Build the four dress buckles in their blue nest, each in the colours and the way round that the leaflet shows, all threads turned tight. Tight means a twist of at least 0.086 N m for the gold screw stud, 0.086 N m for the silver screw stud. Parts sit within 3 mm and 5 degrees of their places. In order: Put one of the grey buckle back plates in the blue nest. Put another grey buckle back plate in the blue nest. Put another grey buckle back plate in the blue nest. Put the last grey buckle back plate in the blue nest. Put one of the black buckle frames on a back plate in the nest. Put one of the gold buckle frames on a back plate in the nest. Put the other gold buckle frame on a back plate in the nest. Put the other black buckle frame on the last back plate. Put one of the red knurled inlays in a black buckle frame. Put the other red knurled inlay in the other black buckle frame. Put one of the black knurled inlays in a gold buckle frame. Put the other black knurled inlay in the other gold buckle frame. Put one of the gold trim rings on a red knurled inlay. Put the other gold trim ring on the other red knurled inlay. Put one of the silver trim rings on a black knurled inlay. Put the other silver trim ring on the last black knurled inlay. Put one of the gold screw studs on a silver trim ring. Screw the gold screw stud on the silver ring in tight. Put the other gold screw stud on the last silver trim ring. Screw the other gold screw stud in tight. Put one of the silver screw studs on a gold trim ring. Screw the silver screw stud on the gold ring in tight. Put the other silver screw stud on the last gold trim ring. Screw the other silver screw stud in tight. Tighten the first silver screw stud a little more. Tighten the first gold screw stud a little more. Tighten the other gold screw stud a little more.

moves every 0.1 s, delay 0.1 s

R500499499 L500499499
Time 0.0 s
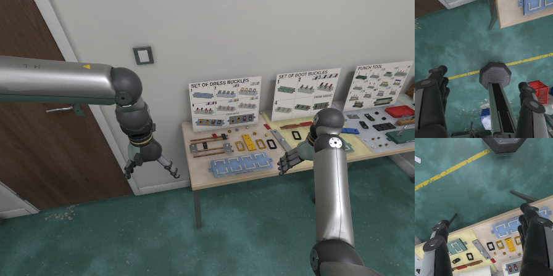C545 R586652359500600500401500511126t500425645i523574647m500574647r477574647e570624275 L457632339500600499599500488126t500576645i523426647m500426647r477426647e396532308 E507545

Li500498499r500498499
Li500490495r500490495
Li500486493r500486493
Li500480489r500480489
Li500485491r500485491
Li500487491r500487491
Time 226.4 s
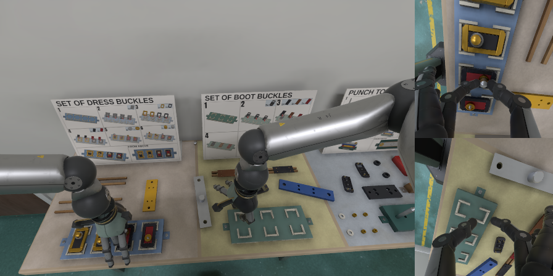C549 R526660310500600500449500586024t500478645i523602629m500520646r477598633e592558317 L434669295500600500497500600011t500515645i523411639m500486646r477411639e372559280 E497549

L501500500500555500500e504494504
L501500500500554501500
L501499499500555501500e500503500
L501500499500554500500
L501500499500555500500
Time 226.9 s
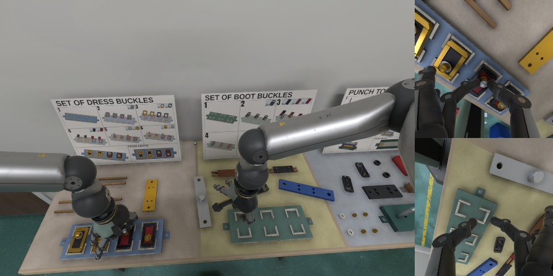C549 R526659310500600500449500586024t500478645i523602629m500520646r477598633e592557317 L434668295500600500584500555011t500515644i523411639m500486646r477411639e373557281 E497549

L501499499500554501500
L501500499500554501500
L501500499500553500500
L501499499500543500500e501494503
L501499499500531500500
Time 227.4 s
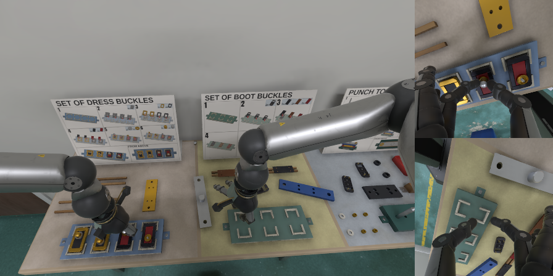C549 R526660310500600500449500586024t500478645i523602629m500520646r477598633e592557317 L434668295500600500591500458011t500515644i523411639m500486646r477411640e373557281 E497549

L501500499500517500500
hold
hold
L501499499500501500500m500504499
Lt500499500m500501500
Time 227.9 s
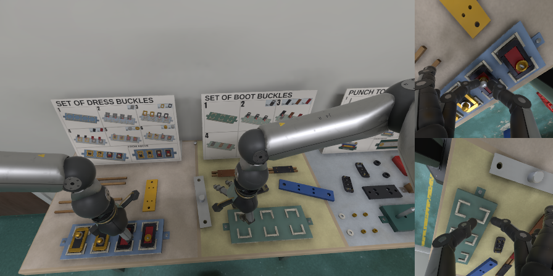C549 R526660310500600500449500586024t500478645i523602629m500520646r477598633e592557317 L434669295501600500575499434011t500515644i523411639m500486646r477411640e373556282 E497549

L501500499500490500500t500501500m500499500
L500500499500477500500
L500499499500462500500t500502500m500499500
L500499499500450500500
L501499498501446500500t500503500m500498500e501504500
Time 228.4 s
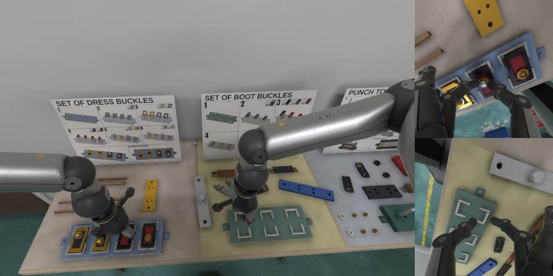C549 R526660310500600500449500586024t500478645i523602629m500520646r477598633e592557317 L434669295501600500592499461014t500516645i523411639m500484646r477411640e373557281 E497549

L500499498501444500500t500502500
L501499499500444500500t500502500i500496497r500496497
L501499499500444499500t500502500i500491494r500491494e500503499
L501499499500444499500i500490492m500499500r500490492
L501499499500444500500i500492493r500492493
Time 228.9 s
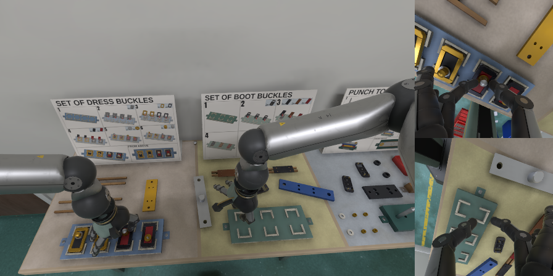C549 R526659310500600500449500586024t500478645i523602629m500520646r477598633e592557317 L435668295500600500587500550018t500519645i523409638m500482646r477409638e372559280 E497549

L501500499500445500500
L501500499501444500500i500498498r500498498e500504500
L500499499501445500500
L501499499500444499500
L501499499500444499500r500496497e500501500
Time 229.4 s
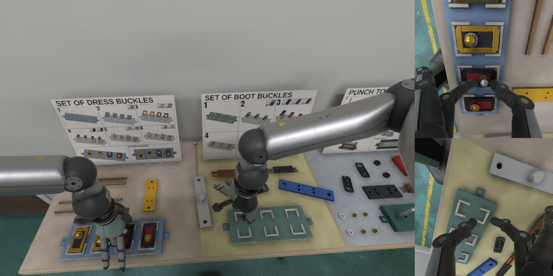C549 R526659310500600500449500586024t500478645i523602629m500520646r477598633e592557317 L435668295500600500490500600020t500520645i523404635m500482647r477404635e371561279 E497549

L501499499500445500500
L501499499500445500500r500495496
L501500500500444499500r500496496
L500500500500444499500r500496496
L500499499500445500500e500502500
